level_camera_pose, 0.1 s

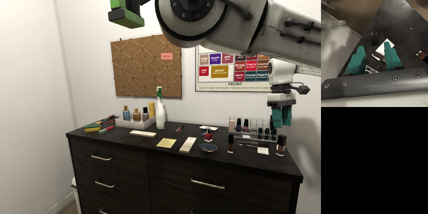R 478 227 620, 5 99 -14, -94 0 -34, 41. Base. Camera 361, -1 22 98, 100 5 0
R619557405505599486406500466041 B500500500

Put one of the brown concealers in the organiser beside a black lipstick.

R619566404505599486406500465034
